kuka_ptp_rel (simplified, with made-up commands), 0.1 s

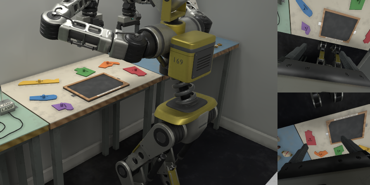R joints 103 34 -87 109 -77 96 -104, 391 -101 240, 0 0 -100, 0 100 0, 110. L joints 109 46 -84 114 -70 102 -109, 369 164 286, 0 0 -100, 0 -100 0, 110. Torso joints 361. Base. Camera -778 1087 767, 60 -66 -45, -73 -69 4

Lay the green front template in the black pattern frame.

R: PTP_REL {A1 0.05, A2 0.07, A3 0.04, A4 0.17, A5 0.03, A6 0.00, A7 0.11}
L: PTP_REL {A1 0.07, A2 0.02, A3 0.04, A4 0.14, A5 0.06, A6 0.01, A7 0.13}
SET_base({forward 25.8, left 0.3, turn_left 1.10})
